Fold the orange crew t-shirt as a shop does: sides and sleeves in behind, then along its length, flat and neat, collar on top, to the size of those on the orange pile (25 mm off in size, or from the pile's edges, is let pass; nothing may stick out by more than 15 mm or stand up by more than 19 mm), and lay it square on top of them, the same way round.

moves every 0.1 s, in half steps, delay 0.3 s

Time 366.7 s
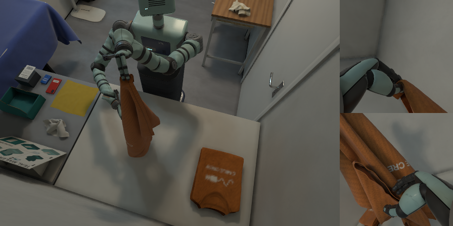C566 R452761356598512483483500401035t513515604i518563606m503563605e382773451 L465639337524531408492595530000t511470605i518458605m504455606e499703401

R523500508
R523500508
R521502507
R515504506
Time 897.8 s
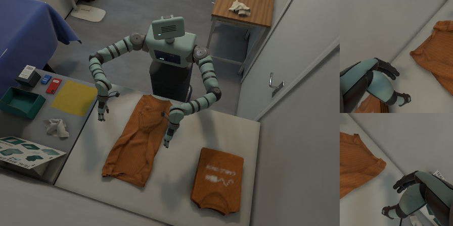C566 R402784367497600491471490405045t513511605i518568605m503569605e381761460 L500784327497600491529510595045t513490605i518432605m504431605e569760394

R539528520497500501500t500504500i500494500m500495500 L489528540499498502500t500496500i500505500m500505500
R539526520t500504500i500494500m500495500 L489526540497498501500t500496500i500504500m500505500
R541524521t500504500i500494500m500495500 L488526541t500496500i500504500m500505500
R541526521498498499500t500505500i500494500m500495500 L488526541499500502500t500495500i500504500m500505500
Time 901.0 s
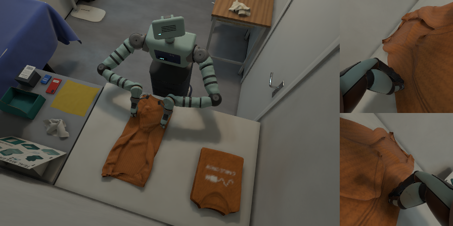C566 R441827387495599485472484405000t512534604i518542605m503541605e387786458 L492827367496599486528515595000t513464604i518456605m503460605e575782398

hold
R501498503501498498500
L500498500
R499500502
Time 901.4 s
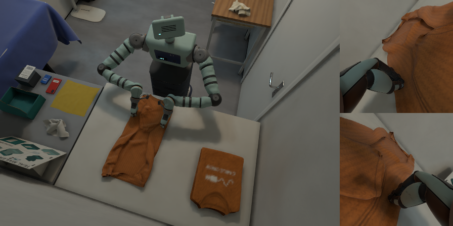C566 R441827387495599485472484405000t511537603i518536603m504539605e387786458 L492827367496599486528515595000t514461603i519457605m506461605e575783398

R499502502 L501500503
hold
R502502501
hold
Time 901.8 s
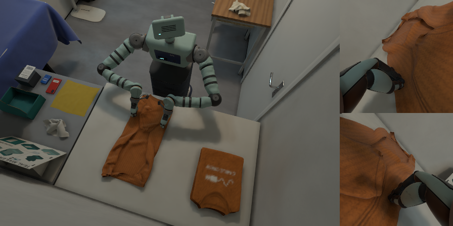C566 R441828387496599485473485405000t511538603i518536603m504540605e387786458 L492828367496599486528515595000t514461603i520457605m506461605e575783398

R501502503 L501498503
R504502509 L506500510500498500500
R505502515500498500500 L508500518
R506502517 L509498521500498500500
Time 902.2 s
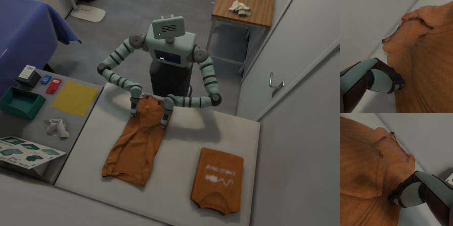C566 R441828387496599485473485405000t511539603i518536603m504539605e387786458 L492828367496599486528515595000t514461603i520457605m506461605e575783398

R508502518500498500500 L507498520500496500500
R506500517500496500500 L506498522
R506500517 L509500521500498500500
R506502517501498498500 L509500521500498500500
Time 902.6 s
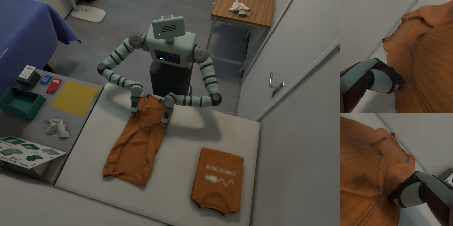C566 R442828389496599485474485405000t511539603i518536603m504540605e386787459 L493828371496599485526515595000t514461603i520457605m506461605e576784398

R508500518 L509498521500496500500
R508500518500498500500 L509500521
R507500516502496501500 L509500521
R507500516 L508500523501498498500
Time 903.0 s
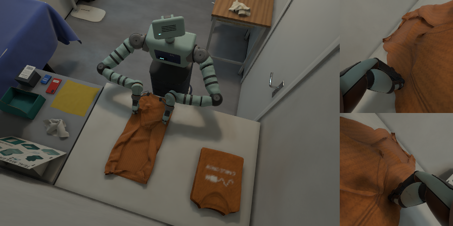C566 R443828393497599485476485404000t511539603i518536603m504540605e385787460 L495828375496599485525516596000t514460603i520457605m506461605e577784399

R506500517500498500500 L509500521501496498500
R508500518 L507500520
R508500518500496500500 L507500520502498501500
R509500517 L509500521500498500500
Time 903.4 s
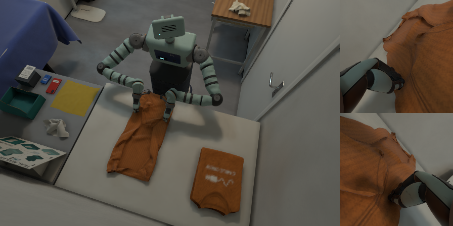C566 R444828396497599485477485404000t511539603i518536603m504540605e385787461 L496828379497599485523515596000t514460603i520457605m506461605e578785399

R507500516 L509500521500496500500
R506500517501498498500 L508500523
R506500517 L508500523
R506500517500498500500 L507502520
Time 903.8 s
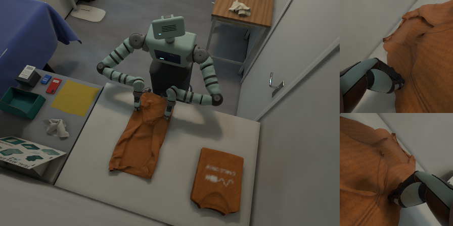C566 R446828399497599485479485403000t511539603i518536603m504540605e385788462 L498828383497599485521516597000t514460603i520457605m506461605e578786400

R507500520 L505500519
R507500520 L505500519
R504500516 L506500517
R503500511
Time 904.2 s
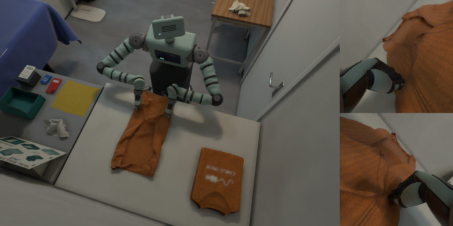C566 R447828403497599485481485403000t511539603i518536603m504540605e384788463 L499828387497599485520515597000t514460603i520457605m506461605e579787400

L501500505
hold
hold
hold
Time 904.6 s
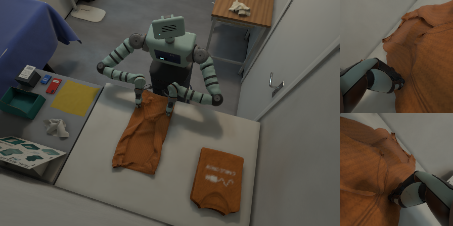C566 R448828405498599485481485403000t511539603i518536603m504540605e384789463 L500828390497599485520515597000t514460603i520457605m506461605e579788400

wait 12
R501496503 L501498503
R501482503 L501482503
R501464503500502500500 L502464501
R501454503 L502456501
R500454500502502501500 L501454498
R495450485502504501500 L497450485501502498500
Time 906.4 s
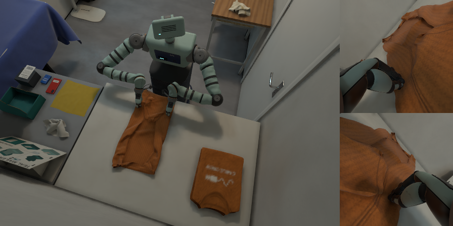C566 R448827405498599485481485403000t511539603i518536603m504540605e384788463 L500827390497599485520515597000t514460603i520457605m506461605e579787400

R486446471502504501500 L495446469503504499500
R483444465503504499500t503507497i499498499m500498498 L494446462503504499500m498506496
R483444465503504499500 L494446462503504499500
R485446466502504501500t503504499i499499500m500499499 L496444463503504499500t502484492i497513494m498505497
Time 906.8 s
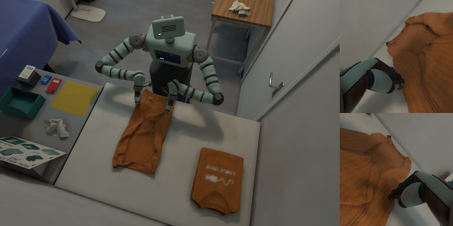C566 R447817404497599486479486403000t511539603i518536603m504540605e384782460 L500817388497599486521515597000t514460603i520457605m506461605e579781398

R485448466500504500500t502502499i500499500 L494446462502504501500t501494497i498506498m499501499
R483458458501504498500t502499500i501501500m500499500 L492458454t500502500i500501500m499498501
R479468449t501498500m499500500 L490470446500502500500t501503500i503502500
R479474444500502500500t501499500 L487474442t500502499
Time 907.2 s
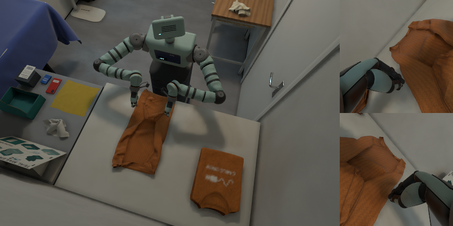C566 R443805396497599488476488404000t510539603i518539604m503542605e384774457 L499805379498599488524512596000t512459603i518457605m504461604e579773397

R479476444500502500500 L488474440500502500500
R479474444500502500500i501500501 L490474441500502500500
R478474446t501500500 L489474443500502500500
R478474446499502502500 L489476443500502500500
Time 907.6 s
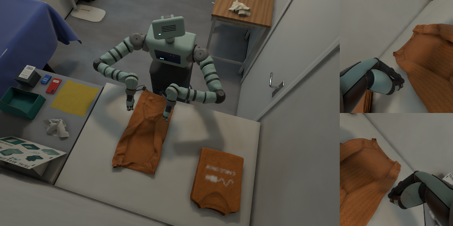C566 R439798385497599490473490404000t510537603i519540605m502542605e386771454 L496798367497599490525511596000t513461602i519455606m503461604e577770396

R479478449m501499500 L490478446500502500500
R487486470 L496484467
L500494493
R501496503t500499499 L501498503497500501500
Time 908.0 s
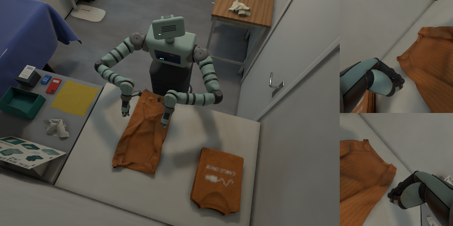C566 R434793372497600491472491404000t511537603i519540605m502542605e390769450 L494793354498600491527509596000t512462602i519456606m503461604e573769395

hold
hold
Ri500502501 B508500500
B521500500
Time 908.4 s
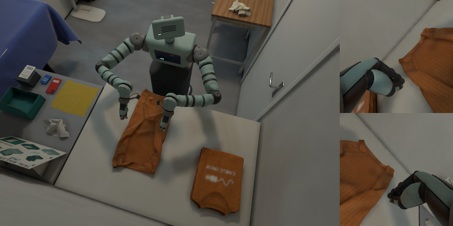C566 R432791368497600491472490404000t511537603i519539605m503542606e391768448 L493792349498600491528509596000t512462602i519456606m503461604e571769395

R499502495501500498500 B533500501
L496506491 B541500501
R499502495 B543500501
Rt500501500 B537500501
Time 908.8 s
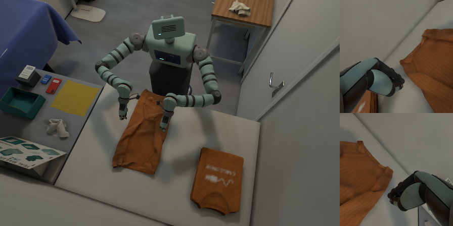C566 R431790365496599490472489405000t511536602i519540605m503542606e390769444 L492790347497599490528511596000t512462602i519456606m503461604e570769391

B527500500
Ri500499499m500499499 Li499502499 B514500500
hold
hold
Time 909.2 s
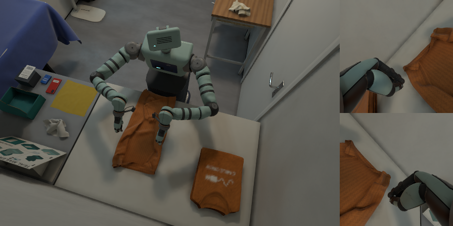C566 R426793345498600491472491404000t511536602i519541605m503542606e385769427 L487793327498600491527509596000t512462602i519456606m503461604e565769374

hold
Ri499499500
hold
hold
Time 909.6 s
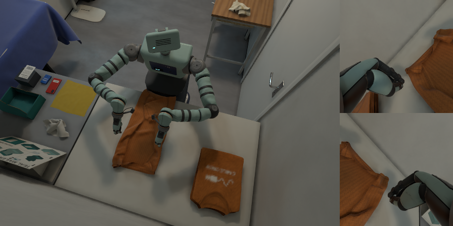C566 R425791344497599490472490404000t511536602i520541605m503541605e384768424 L487791326497599490527510596000t512462602i519456606m503461604e564769371

hold
R522502515497498501500 L498502499495500501500
R541512521497496501500 L493512492492500502500t499505501i501497500m499494501
R545516521497496501500 L491514488489500503500t499516502i500487501m498484502
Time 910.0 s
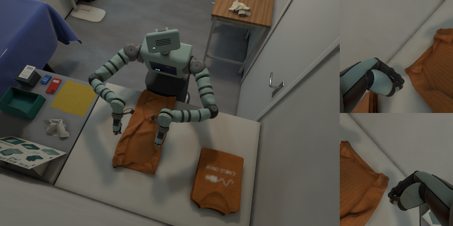C566 R425792343497600491472490404000t511536602i519541605m503541605e384769424 L486792325498600491527510596000t512462602i519456606m503461604e564769371

R545514521497494501500 L491514488489500503500t499525502i501481501m498476502
R546512524 L493514489489502503500t500523501i500480500m500480500
R546512524500496500500 L493512489489502503500t500514500i499488499m502487499
R546512524497494501500 L492514491489500503500
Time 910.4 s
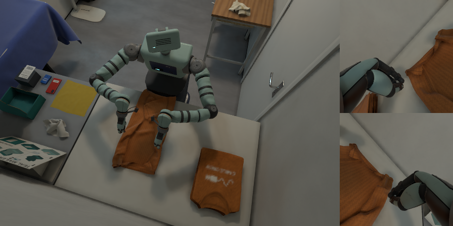C566 R432794346497599489474488404000t511536602i519541605m503541605e385770423 L485794323496599485527515595000t512466603i519453606m502455605e564771371

R544514523497494501500t499501500 L492514491491500504500
R544514523497494501500i499498499 L491512488490500506500t501500500
R547514522497494501500 L491514488489500503500
R548516521 L492518491489500503500t501499501i499501500
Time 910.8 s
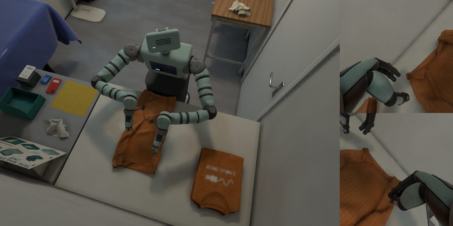C566 R441797350497599487478487403000t511536602i519541605m503541605e388772421 L483797320494598479528522594039t512487604i519435606m503436606e563775371

R549518519498496499500t500501500 L491518492489500503500
R549522519498494499500i500498500 L489518491489500503500
R549522519497494501500 L488520493489500503500
R549522519497494501500 L488520493489500503500
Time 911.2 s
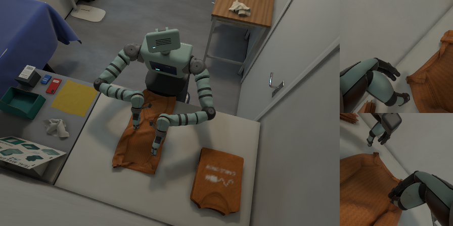C566 R452802355497599485482485403000t510536603i518541605m503542605e392775418 L481802317491595471527531591041t512487604i518434606m503434605e562779372

R549520519497494501500 L490520494489500503500
R548522521498494499500 L490520494489500503500
R549522519498496499500 L488518493491500504500
R549522519497496501500 L489518491491500504500
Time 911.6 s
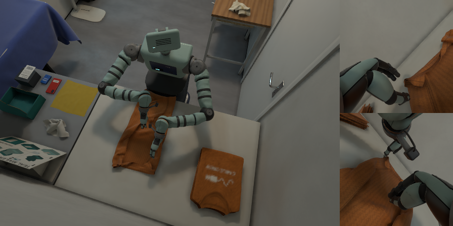C566 R463807359497598483486483402000t511536603i519541605m503542605e398778415 L478807314489592463526538589040t513487605i517435606m503434605e560783372

R546522520496494500500 L491520492489500503500
R535526515 L491522492490500501500
R521532512 L490524490492500502500
R516534509 L490524490494500503500
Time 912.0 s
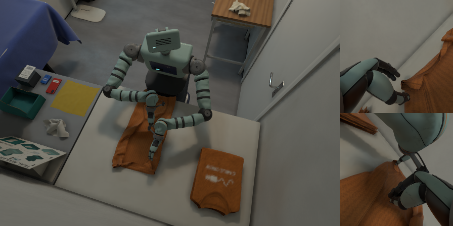C566 R474813362497598481490481402000t511536603i519541605m503542605e406783412 L475812312487589457525545586040t513487605i517435606m503434605e559787373

R514532508 L492522491495500501500
R508516507 L496512495
L498502499497500501500
R501498503
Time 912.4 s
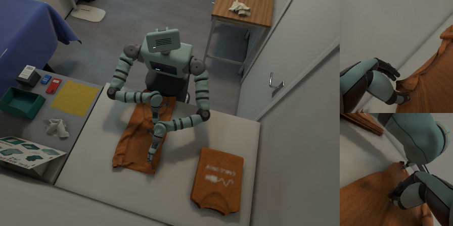C566 R480819364498598480492480402000t511536603i519541605m503542605e410788411 L473817309486586452524550583040t513487605i517435606m503434605e556791375

R501498503
hold
hold
R499508502 L494502499
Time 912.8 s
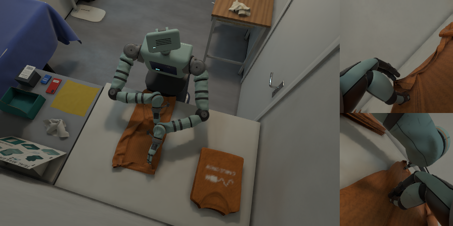C566 R481823365498598480492480402000t511536603i519541605m503542605e411790412 L473820308485585450524552582040t513487605i517435606m503434605e555793375

R497516501 L489508496500502500500
R497516501 L491508492
R499512502t501505499i499492497m501496499 L494506490
Rt502513495i498487494m501493497 L497502494e488494497
Rt503521490i496483491m501491495 Le492494498
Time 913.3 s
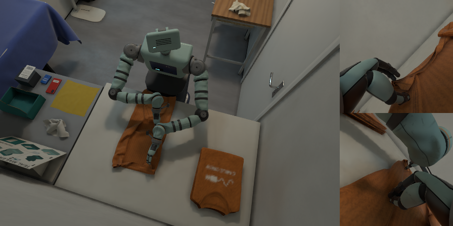C566 R481825365498598480492480402000t511536603i519541605m503542605e411791412 L471821307485585450524552582040t513487605i517435606m503434605e554793375

Rt504520490
Ri499486492 L501498503
hold
Rt505518491i498488493
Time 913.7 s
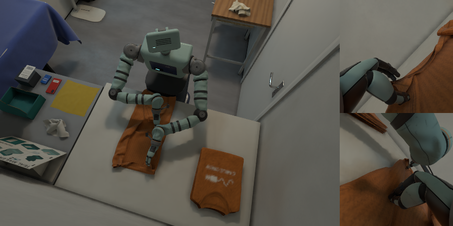C566 R481827365498598480492480402000t509538602i517537604m503541605e411792413 L470822305485585450525552582040t513487605i517435606m503434605e552792375

Rt506518491
R500498504503500499500
R500500504
R499500502
R499500502
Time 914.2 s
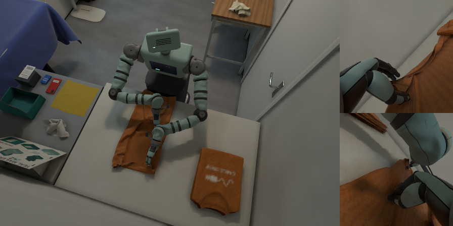C566 R481827365498598480492480402000t510540602i517535603m502541605e411792413 L470822305485585450525552582040t513487605i517435606m503434605e552792375

R501500503
R501500503
R499502502
hold
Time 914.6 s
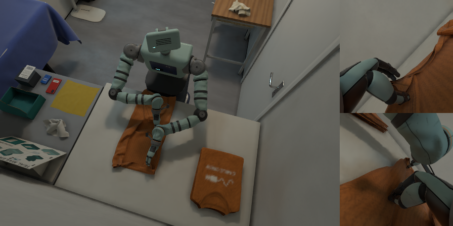C566 R481828365499598481491481402000t510540602i517535603m502540605e411792413 L470822305485585450525552582040t513487605i517435606m503434605e552792375

hold
R501500503
L500498500t500495500i500506500m500505500
L498498496500498500500
L496500495t500495500i500506500m500505500
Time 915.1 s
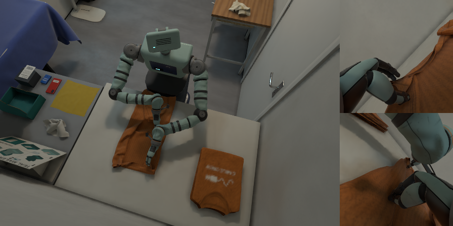C566 R481828365498598481492481402000t510540602i517535603m502540605e411792413 L470822305485585450525552582040t513487605i517435606m503434605e552792375

L498500496t500495500i500506500m500505500
L499500497t500496500i500506500m500505500
L498500499t500495500i500507500m500505500
L499500502t500495500i500507500m500505500
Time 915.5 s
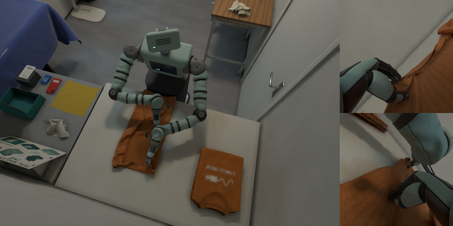C566 R481828365498598481491481402000t510540602i517535603m502540605e411792413 L470823304485585450524552582029t513482605i517441606m503439605e551792375

L499500502t500495500i500507500m500505500
L501500503t500495500i500507500m500505500
Lt500495500i500507500m500505500
L501498503t500495500i500507499m500505500
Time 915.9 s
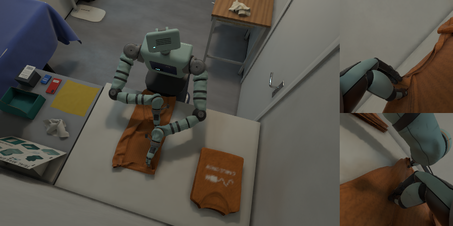C566 R481828365498598481491481402000t510540602i517535603m502540605e411792413 L470824303485585450524552582017t513477605i517449606m503445605e550792375

L500500504t500494500i500508498m500505500
Lt500494500m500506500
Lt500494500i500504499m500506500
L501496503t500493499m500506499
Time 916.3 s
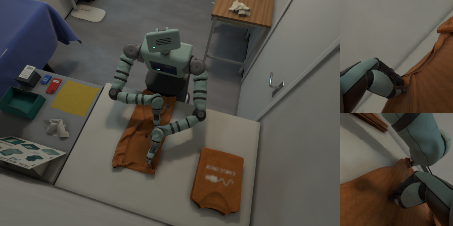C566 R481828365498598481492481402000t510540602i517535603m502540605e411792413 L470824303485585450524552582004t513471605i518457606m503451606e550793375

Lt500492499m500506499
Lt500492499m500505500
Lt501494499m500501500
Lt501488495i499508496m500503498
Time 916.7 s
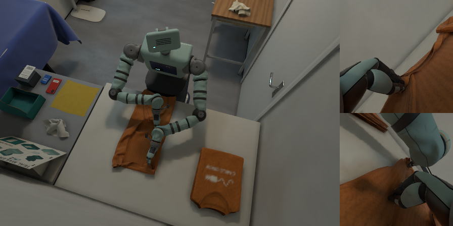C566 R481828365498598481491481402000t510540602i517535603m502540605e411792413 L470824304485585450524552582000t512467605i518459605m503458605e550793375

Lt502479492i498514494m501506496
Lt503475490i497516492m501508496
hold
hold
hold
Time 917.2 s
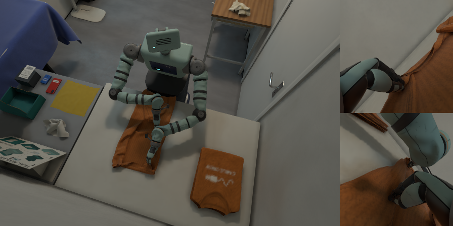C566 R481828365498598481491481402000t510540602i517535603m502540605e411792413 L470824304485585450524552582000t512464605i518459605m503460605e550793375

hold
L500490500
L499484497
L498482496
L496480495
